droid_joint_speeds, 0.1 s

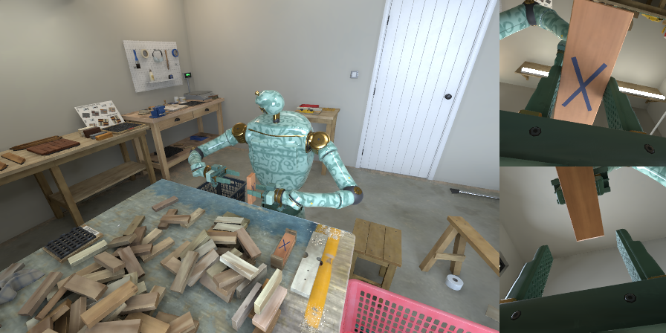R joints 63 55 -55 112 163 -48 114, 483 -78 986, 1 100 0, -100 1 0, 72. L joints 56 45 -52 111 147 -46 119, 478 27 945, 0 -100 -1, 100 0 0, 46. Torso joints 201. Base. Camera 1277 468 1511, -78 -44 -44, -47 88 -4

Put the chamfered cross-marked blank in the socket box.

[0.00, 0.00, 0.00, 0.00, 0.00, 0.00, 0.00, 0.35, 0.00, 0.00, 0.00, 0.00, 0.00, 0.00, 0.00, 0.67, 0.000, 0.000, 0.000, 0.00]
